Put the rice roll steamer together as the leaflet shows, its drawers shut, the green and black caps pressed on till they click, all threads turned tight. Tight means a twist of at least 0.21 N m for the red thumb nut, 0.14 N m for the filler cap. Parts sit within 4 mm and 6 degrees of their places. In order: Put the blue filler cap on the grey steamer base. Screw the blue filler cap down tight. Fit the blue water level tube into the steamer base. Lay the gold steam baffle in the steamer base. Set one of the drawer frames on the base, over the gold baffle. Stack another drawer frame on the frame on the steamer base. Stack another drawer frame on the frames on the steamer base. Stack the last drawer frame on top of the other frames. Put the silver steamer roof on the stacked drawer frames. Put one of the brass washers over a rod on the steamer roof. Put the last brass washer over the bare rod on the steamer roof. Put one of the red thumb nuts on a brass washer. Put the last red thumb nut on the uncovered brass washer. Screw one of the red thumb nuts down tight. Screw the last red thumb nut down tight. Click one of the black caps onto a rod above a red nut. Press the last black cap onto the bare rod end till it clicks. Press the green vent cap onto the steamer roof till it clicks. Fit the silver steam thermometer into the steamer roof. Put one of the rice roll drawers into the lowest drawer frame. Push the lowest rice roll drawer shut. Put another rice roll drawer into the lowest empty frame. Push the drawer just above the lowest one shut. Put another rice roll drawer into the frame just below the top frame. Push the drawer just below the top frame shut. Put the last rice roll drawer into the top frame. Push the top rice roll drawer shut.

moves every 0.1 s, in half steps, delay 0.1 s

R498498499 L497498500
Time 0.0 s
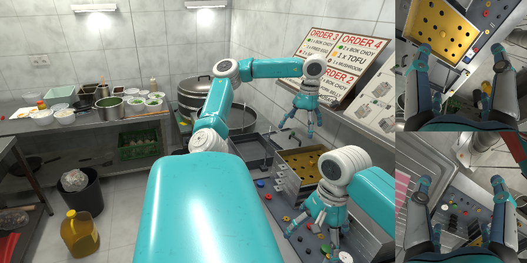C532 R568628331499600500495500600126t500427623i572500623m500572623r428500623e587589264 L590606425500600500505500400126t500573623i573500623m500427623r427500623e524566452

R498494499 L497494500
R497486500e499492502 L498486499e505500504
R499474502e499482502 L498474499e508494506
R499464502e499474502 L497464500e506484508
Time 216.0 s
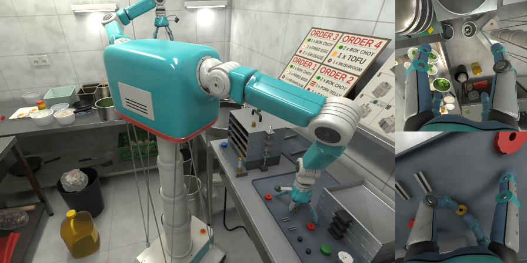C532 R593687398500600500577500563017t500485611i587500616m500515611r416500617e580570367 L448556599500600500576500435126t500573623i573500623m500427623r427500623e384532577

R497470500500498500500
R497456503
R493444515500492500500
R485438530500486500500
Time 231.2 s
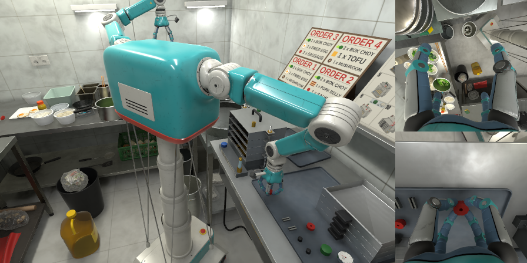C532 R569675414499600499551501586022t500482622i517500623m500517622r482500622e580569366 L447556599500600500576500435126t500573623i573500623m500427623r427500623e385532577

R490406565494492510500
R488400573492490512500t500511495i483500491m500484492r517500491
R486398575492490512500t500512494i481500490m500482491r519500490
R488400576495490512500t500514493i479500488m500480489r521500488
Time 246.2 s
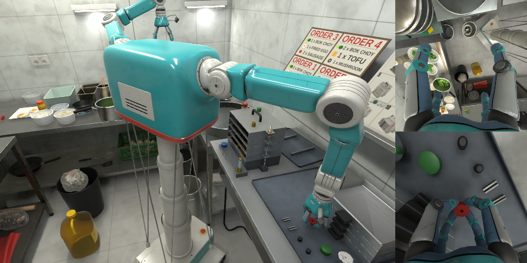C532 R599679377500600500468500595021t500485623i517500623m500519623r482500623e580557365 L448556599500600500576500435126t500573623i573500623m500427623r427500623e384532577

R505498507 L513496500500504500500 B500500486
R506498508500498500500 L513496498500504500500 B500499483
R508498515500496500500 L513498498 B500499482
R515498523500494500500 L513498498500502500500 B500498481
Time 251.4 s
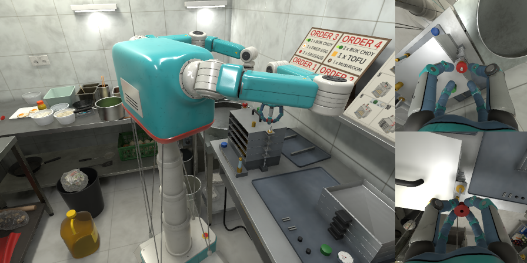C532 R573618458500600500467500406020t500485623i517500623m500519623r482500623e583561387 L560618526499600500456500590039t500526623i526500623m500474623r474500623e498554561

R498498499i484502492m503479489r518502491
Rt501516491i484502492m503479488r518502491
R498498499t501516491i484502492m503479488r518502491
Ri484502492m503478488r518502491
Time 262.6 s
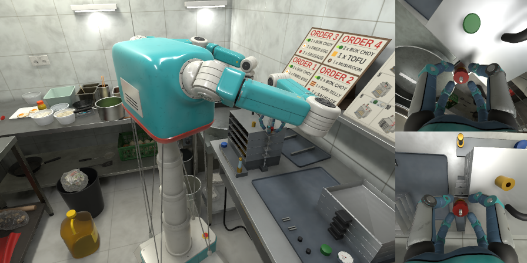C532 R577629460500600500540500592040t500473623i527500623m500527623r473500623e581577388 L561629526500600500537500407041t500527623i527500623m500472623r473500623e498560560

R498496499501390498500 L497498500500390500500
R498496499498390499500 L497498500502388501500
R498496499498390499500 L498496499502390501500
R498498499500388500500 L498496499502388501500
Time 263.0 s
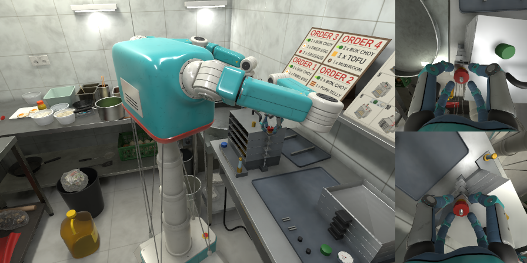C532 R577629460500600500458500591040t500473623i527500623m500527623r473500623e582574388 L561629526500600500594500465041t500527623i527500623m500472624r473500623e498560560

R497498500500390500500 L498498499500388500500
R498498499500390500500 L498498499500390500500
R498496499501390498500 L498496499502392501500
R498496499501388498500 L498496499502388501500
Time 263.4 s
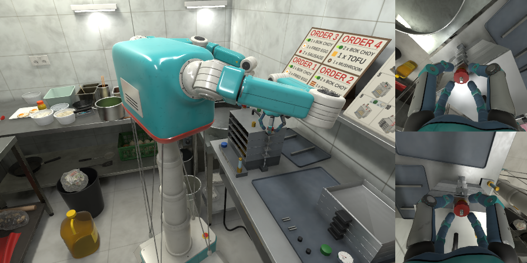C532 R577630460499600500405500530040t500473623i527500623m500527623r473500623e582571388 L561629526500600500589500545041t500527623i527500623m500472624r473500623e498560560

R498498499498388499500 L497498497502388501500
R498498499498390499500 L498498499500390500500
R497496500500390500500 L498496499500390500500
R497498497500390500500 L498496499502390501500
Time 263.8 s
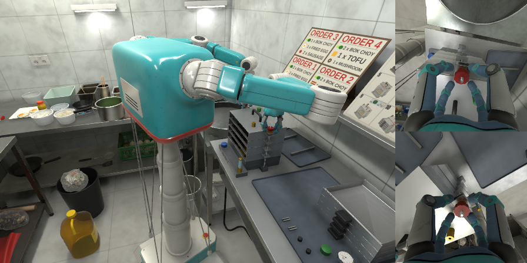C532 R577630460500600500414500449040t500473623i527500623m500527623r473500623e583569389 L561629526500600500526500597041t500527623i527500623m500472624r473500623e498559560

R498498499500394500500 L498496499502388501500
R498496499500408500500 L498498499500392500500
R498496499500430500500 L497498500500412500500
R498498499501464498500 L497498500500452500500
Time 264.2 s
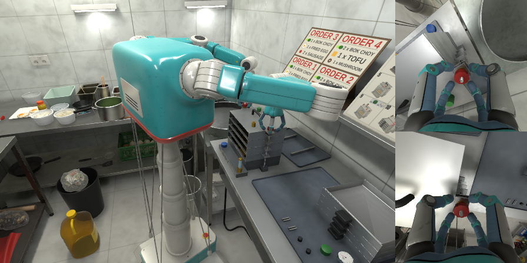C532 R577630460500600500474500403040t500473623i527500623m500527623r473500623e583566389 L561629526500600500446500584041t500527623i527500623m500472624r473500623e498559560

R498498499 L498496499
hold
R498496499500500500500
hold
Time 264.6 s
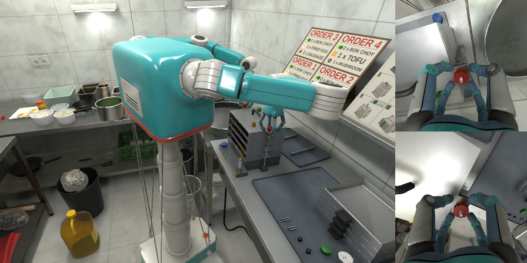C532 R577630460500600500490500401040t500473623i527500623m500527623r473500623e583566389 L561629526500600500430500571041t500527623i527500623m500472624r473500623e498558560

hold
R498498499
hold
R497498497 L498500499
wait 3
R497498500500506500500t500506500i494500500m500495500r507500500 L498498499500506500500t500494500i494500500m500508500r507500500
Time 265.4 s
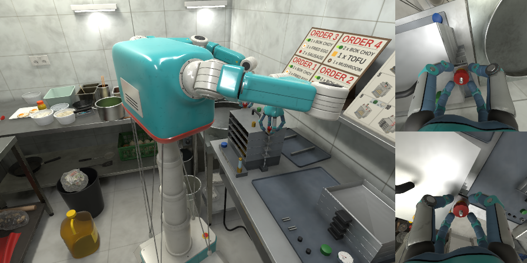C532 R577630460500600500490500401040t500473623i527500623m500527623r473500623e583566389 L561629526500600500430500571041t500527623i527500623m500472624r473500623e498559560

R497498500500512500500i495500500m500496500r505500500 L498498499500512500500i496500500m500505499r505500499
R498498499500518500500t500509497i487500495m500487496r514500495 L498498499500518500500t500491497i486500495m500515494r515500494
R498498499500528500500t500502500i497500500m500498500r503500500 L498498499500526500500t500498500i497500500m500504500r504500500
R498498499500560500500t500503501i497500501m500498501r503500501 L498498499500558500500t500497501i497500501m500503501r500500501
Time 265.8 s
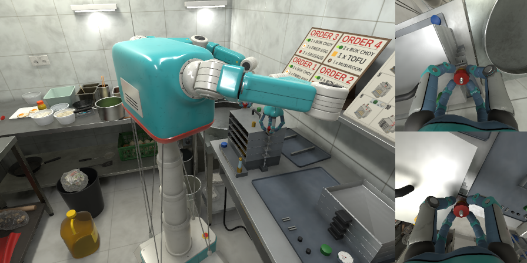C532 R577630460500600500482500402029t500479622i521500622m500521622r479500622e583566389 L561629526500600500436500577028t500521622i521500622m500479622r479500622e499559559

R498496499500592500500i504500502m500504502r496500502 L497496500500592500500t500494497i491500496m500509496r510500496
R497498500502606501500t500504501 L497496500498608499500t500479488i472500482m500528482r529500482
R498498499502610501500t500510495i485500493m500485493r516500492e498506499 L498498499500610497500t500471479i461500467m500539466r540500467
R497498497500610500500t500520487i469500481m500469481r532500480 L498496499500610497500t500475484i467500474m500535473r535500473
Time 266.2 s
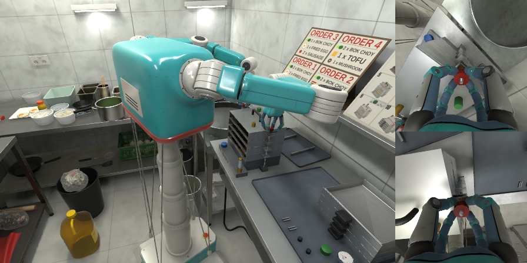C532 R577630460500600500422500438026t500482624i521500623m500522623r479500623e583568388 L561630526499600500501500600020t500517621i516500621m500483621r483500621e498560560

R497496497500610500500t500528478i460500467m500460467r540500466 L497494497500610500500i467500475
R496494499500610500500m500462468r537500468 L497494497500610500500t500475484i466500474m500535473r535500473
R496494499500610500500 L497494497498610499500t500475483i466500473m500535472r536500472
R496494499500612500500t500526480m500463469 L497494497498612499500t500473481i464500470m500537469r537500469
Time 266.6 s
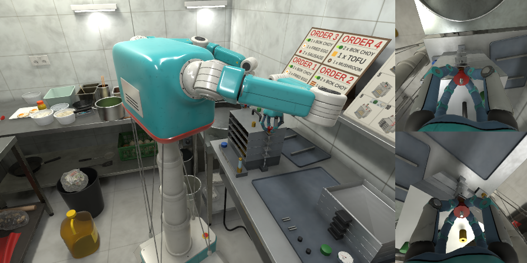C532 R577630460500600500400500505019t500485621i517500621m500517621r484500621e582570388 L561630526499600500567500574019t500516621i516500621m500484621r483500621e498560560

R496494499502610501500 L497494497498610499500i463500469m500538468r538500468
R497494500502610501500 L497494497498610499500t500473480
R496494502500610500500 L497494497500610497500
R496494502500610500500e499508502 L497494497500612497500
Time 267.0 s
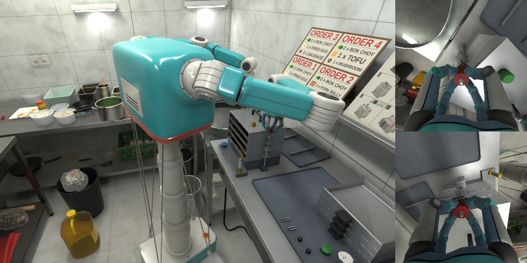C532 R577630459499600500437500578019t500485621i517500621m500517621r484500621e582574388 L561630526500600500600500500019t500516621i516500621m500484621r483500621e498560560

R496494502501610498500 L497494497500612500500
R496494502501612498500 L497494497500612500500
R497494503502610501500 L497494497498610499500
R497494503502612501500 L494494498498612499500
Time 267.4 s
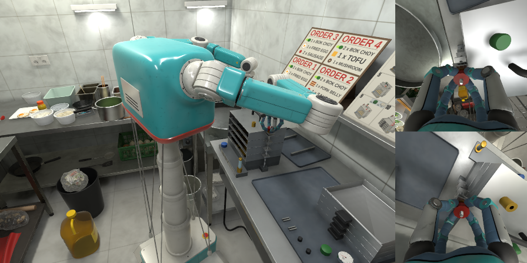C532 R577630459500600500525501597019t500485621i517500621m500517621r484500621e581577388 L561630526500600500559500419019t500516621i516500621m500484621r483500621e498560560

R497492503501610498500 L496494499498610499500
R499492502501610498500 L496494499500610500500
R499494502501612498500 L496494499500610500500
R499492502500610500500 L496494499500610500500
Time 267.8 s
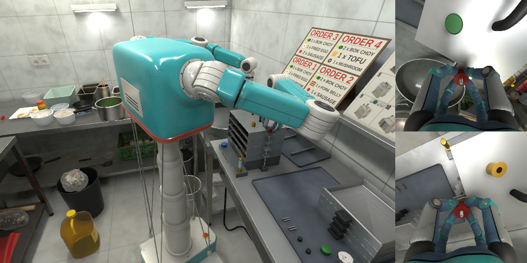C532 R577630459500600500583500555019t500485621i517500621m500517621r484500621e580580388 L561630526500600500490500401019t500516621i516500621m500484621r483500621e498561560

R499492502502612501500e495514503 L496494499498612499500
R499492502501610498500e496512499 L496494499498610499500
R499492502501610498500 L496494499500610500500
R499492502501610498500 L496492499500612500500
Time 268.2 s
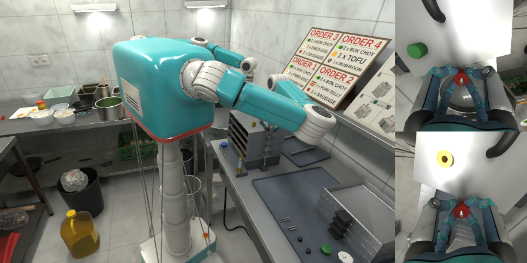C532 R577630459500600500597500476019t500485621i516500621m500517621r484500621e578584388 L561630526500600500420500440019t500516621i516500621m500484621r483500621e498561560

R500492500500606500500 L496492499500608500500
R500492500500590500500 L496494499498600499500
R500492500501570498500t500525481i463499468r537499468 L497492500498588499500
R498492499501538498500 L497492500500552500500
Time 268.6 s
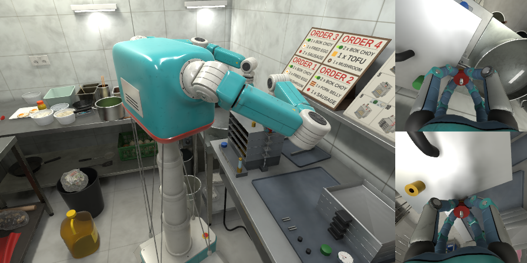C532 R577630460500600499553500415019t500485621i516500621m500517621r484500621e576589389 L561630526500600500401500517019t500516621i516500621m500484621r483500621e498561560

L497494500501518498500
hold
Ri463499468r537499468 L497492500500500500500
Ri463499468m500463468r537499468
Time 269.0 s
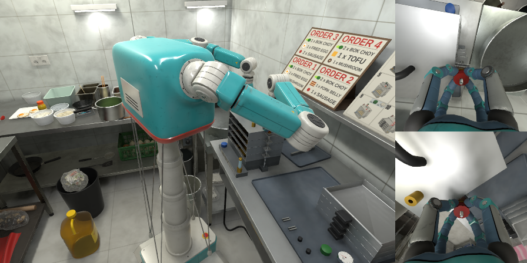C532 R577630460500600500538500407019t500485621i517500621m500517621r484500621e576591389 L561630526500600500408501539019t500516621i516500621m500484621r483500621e498561560

Ri463499468r537499468
Rt500520487i469499478m500470478r530499478 Lt500479486i470499478m500531477r531499477
Rt500507496i488499494m500488494r512499494 L497494497500498500500t500492496i488500494m500512494r512500494
R498492499500496500500t500499500i501500500m500501500r499500500 L497494497500496500500t500501500i501500500m500499500r499500500
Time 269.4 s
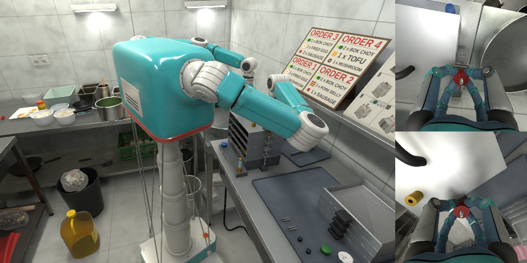C532 R577630460500600500538500407020t500484621i517500621m500517621r484500621e576591389 L561630526500600500408500539019t500516621i516500621m500484621r483500621e498561560

R498494499500490500500t500498500i502500500m500502500r498500500 L497494497500492500500t500502500i502500500m500498500r498500500
R498494499500480500500t500497500i503500500m500503500r498500500 L497494497500480500500t500503500i503500500m500497500r498500500
R497496497500446500500t500497500i503500500m500503500r497500500 L497496497502446501500t500503500i503500500m500497500r497500500
R497498497500410500500t500493500i506500500m500506500r493500500 L498498499502410501500t500507501i507500501m500493501r494500501
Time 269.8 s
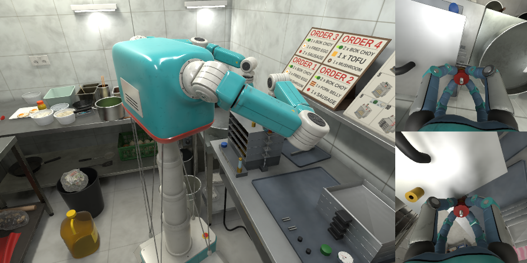C532 R577630460500600500550500413026t500481622i520500622m500521622r480500622e576590389 L561629526500600500404500526026t500520622i519500622m500480622r479500622e498561560

R498498499500394500500t500493501i506500501m500506501r493500501 L498498499500394500500i507500501r493500501
R498498499500390500500i505500501 L497498500500390500500i506500501
R498498499500388500500 L497498500502388501500t500502501
R497498497500390500500i502500501 L498498499502388501500m500498500r499500500
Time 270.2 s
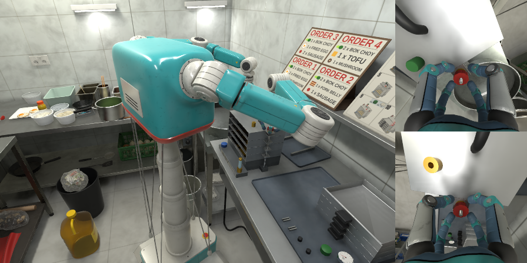C532 R577630460500600500597500475039t500474623i525500623m500526623r474500623e578585388 L561629526500600500414500450038t500526623i525500623m500474623r473500623e498561560

R498498499500390500500t500499500 L498496499500390500500t500501500
R498496499500390500500 L498496499500390500500t500501500
R498496499501390498500 L497498500500390500500
R498498499501390498500 L498498499502390501500
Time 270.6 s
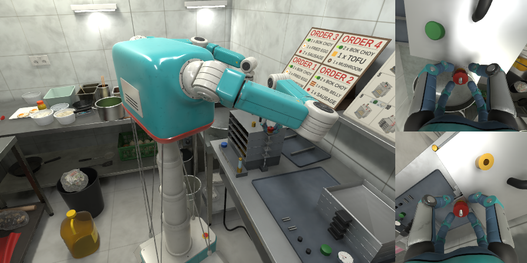C532 R577630460500600500584500555040t500473623i527500623m500527623r473500623e579581388 L561629526500600500479500402041t500527623i526500623m500473623r473500623e498560560

R498498499498390499500 L498498499502390501500
R498496499498390499500 L498496499500390500500
R498496499500388500500 L497496500500390500500
R497496500500390500500 L498496499502390501500
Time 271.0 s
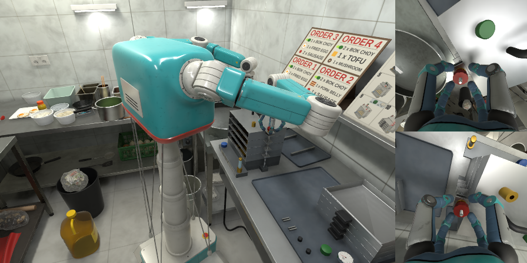C532 R577630459500600500516500599040t500473623i527500623m500527623r473500623e581577388 L561629526500600500559500419041t500527623i526500623m500473623r473500623e498560560

R497498497500390500500 L497498497502390501500
R498498499500390500500 L497498497500388500500
R498498499500390497500 L498496499500390500500
R498496499500388497500 L498496499502388501500
